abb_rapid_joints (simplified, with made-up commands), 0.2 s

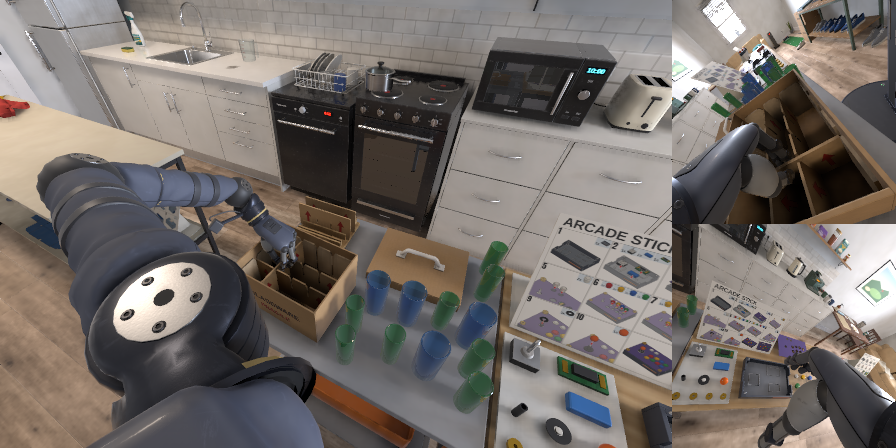R joints 108 57 -68 122 -95 101 -118, 451 -217 1270, 0 0 -100, 100 0 0, 96, tips 15 -12 123, 21 106 124, 4 106 125, -13 107 122, -28 104 102. L joints 92 104 -126 83 142 -64 -109, 269 552 883, 0 -8 -100, -47 88 -7, 0, tips 15 -38 124, 24 -52 126, 7 -54 125, -10 -42 58, -22 -41 53. Torso joints 755. Base. Head 54 42. Camera 99 68 1474, 43 60 -67, 81 -58 0
T_ROB_R: MoveAbsJ [108.3,57.2,-67.6,121.8,-95.1,100.8,-117.8], v10, fine, tool0;
T_ROB_R: g_MoveTo 96.0;
T_ROB_R: Set_thumb [14.9,-12.0,123.1];
T_ROB_R: Set_index [21.1,105.7,124.2];
T_ROB_R: Set_middle [3.9,106.3,125.3];
T_ROB_R: Set_ring [-12.5,106.7,121.6];
T_ROB_R: Set_little [-28.1,104.4,102.2];
T_ROB_L: MoveAbsJ [91.8,104.4,-126.1,82.8,141.6,-63.6,-109.2], v10, fine, tool0;
T_ROB_L: g_MoveTo 0.3;
T_ROB_L: Set_thumb [14.7,-38.1,124.0];
T_ROB_L: Set_index [24.0,-52.4,125.8];
T_ROB_L: Set_middle [6.6,-54.2,124.9];
T_ROB_L: Set_ring [-10.4,-41.7,57.8];
T_ROB_L: Set_little [-21.9,-40.8,52.6];
Set_torso [755.4];
Set_base [0.0,0.0,0.0];
Set_head [54.3,42.0];

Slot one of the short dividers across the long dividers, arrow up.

T_ROB_L: MoveAbsJ [91.8,104.4,-126.1,82.7,141.6,-63.5,-109.3], v10, fine, tool0;
T_ROB_L: g_MoveTo 0.4;
T_ROB_L: Set_thumb [15.2,-37.5,124.0];
T_ROB_L: Set_index [24.1,-53.0,125.8];
T_ROB_L: Set_middle [6.6,-54.7,124.9];
T_ROB_L: Set_ring [-10.5,-41.9,57.6];
T_ROB_L: Set_little [-21.4,-40.8,53.2];
Set_head [54.2,42.0];
